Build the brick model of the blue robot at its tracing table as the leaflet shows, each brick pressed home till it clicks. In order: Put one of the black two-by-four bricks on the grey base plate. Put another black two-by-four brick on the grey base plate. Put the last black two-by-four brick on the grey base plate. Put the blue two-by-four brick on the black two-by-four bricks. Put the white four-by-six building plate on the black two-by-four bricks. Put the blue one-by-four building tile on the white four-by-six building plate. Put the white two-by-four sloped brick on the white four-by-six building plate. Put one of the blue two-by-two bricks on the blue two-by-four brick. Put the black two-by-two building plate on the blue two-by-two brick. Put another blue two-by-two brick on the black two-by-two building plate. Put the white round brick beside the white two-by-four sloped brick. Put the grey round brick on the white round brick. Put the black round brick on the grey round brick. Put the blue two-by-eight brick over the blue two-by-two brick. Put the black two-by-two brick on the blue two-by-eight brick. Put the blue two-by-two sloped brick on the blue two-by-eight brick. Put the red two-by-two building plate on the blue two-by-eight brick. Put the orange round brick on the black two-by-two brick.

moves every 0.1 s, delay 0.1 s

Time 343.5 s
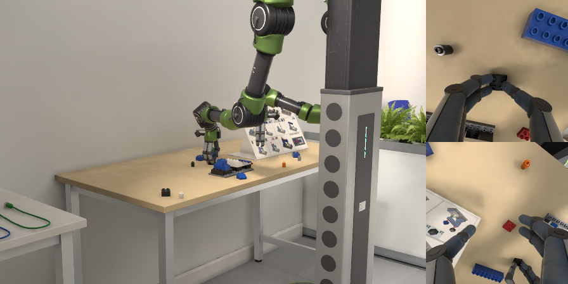C510 R554606858500600500486500401074t500454645i512545646m488545646e629570809 L498626851500600500550500586015t500516645i512484647m488485647e533563761

L501486495t500483493i500513495m500513495
L503473488500501500500
L506460471500504501500
L510453453500507501500
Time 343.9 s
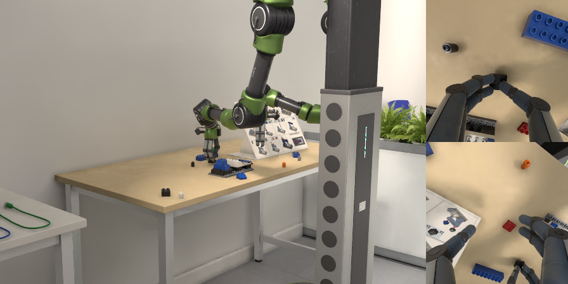C510 R554606858500600500486500401074t500454645i512545646m488545646e629570809 L499622849500600500551500586008t500512644i512487646m488487646e533563760

L513454437499509501500
L515457427499510500500
L516462421498509500500
L517467418498509500500
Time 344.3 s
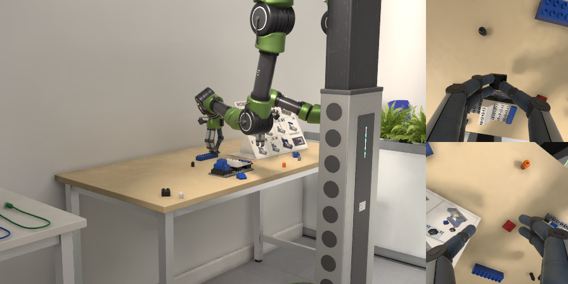C510 R554606858500600500486500401074t500454645i512545646m488545646e629570809 L502608831499600500558500581008t500512644i512487646m488487646e539567748

L518478417498508501500
L517490421498508501500
L514507438
L510519459
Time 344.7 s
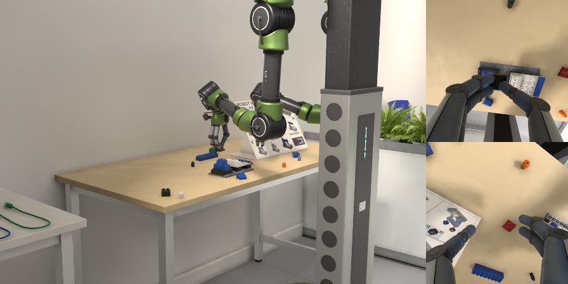C510 R554606858500600500486500401074t500454645i512545646m488545646e629570809 L507602804498600499565502576008t500512644i512487646m488487646e551570729

L506520478
hold
L501506496
hold
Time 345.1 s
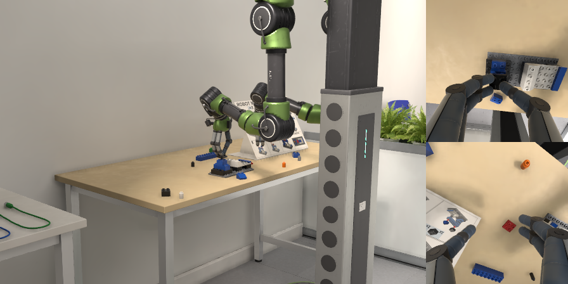C510 R554606858500600500486500401074t500454645i512545646m488545646e629570809 L508607799498600498566503575008t500513644i512487646m488487646e555570725

hold
hold
L501501500499501500500
L500503501499502499500
L500505501
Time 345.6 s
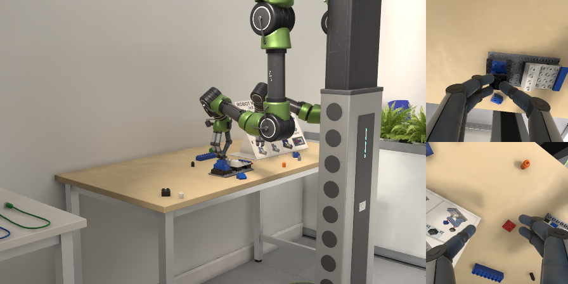C510 R554606858500600500486500401074t500454645i512545646m488545646e629570809 L508607798498600498567503575008t500513644i512487646m488487646e555570725

L500505500
L501506500
L501507499
L501509499
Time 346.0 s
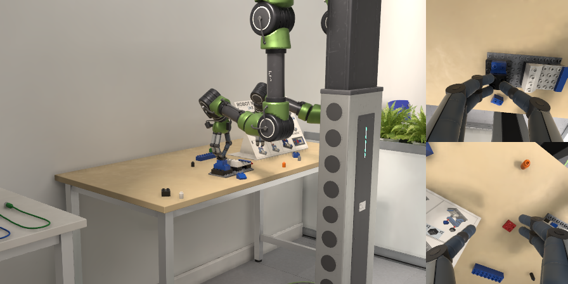C510 R554606858500600500486500401074t500454645i512545646m488545646e629570809 L508609799499600497568503574009t500512644i512487646m488487646e555570726

L501511499
L501513499499500500500
L501513499
L501513499
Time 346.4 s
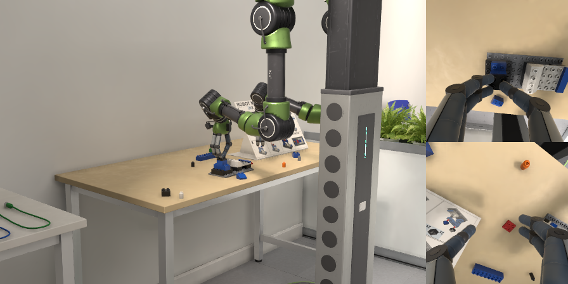C510 R554606858500600500486500401074t500454645i512545646m488545646e629570809 L508610799498600497568503573009t500513644i512487646m488487645e555570725

hold
L501508499
L501504499
L501503499
hold
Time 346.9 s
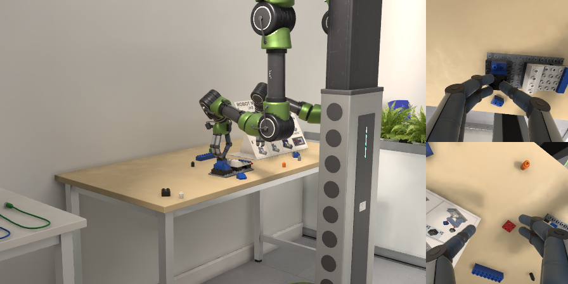C510 R554606858500600500486500401074t500454645i512545646m488545646e629570809 L508610799498600497568504573009t500513644i512487646m488487645e554570726

hold
hold
R510500501500508500500t500504500i500496500m500496500 L501501499t500487495
R521500502500517500500t500506500m500495500 L501499499t500494497i500505498m500505498
